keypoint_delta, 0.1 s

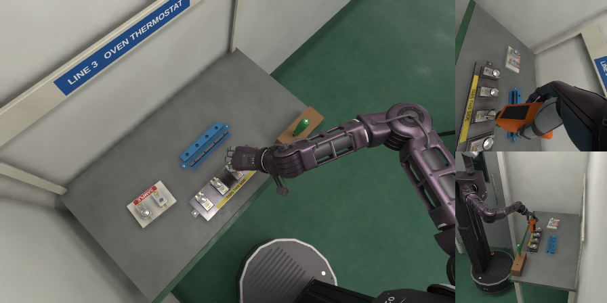R 93 786 234, 4 93 36, -100 6 -3, 37, tips 10 11 106, 20 60 105, 2 61 104, -11 62 104, -24 79 90. Base. Camera 1824, 6 95 32, 100 -6 0

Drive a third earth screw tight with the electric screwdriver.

R500503501491500500522501500t508536492i499488498m501486496r501486497l500500500 B500500500
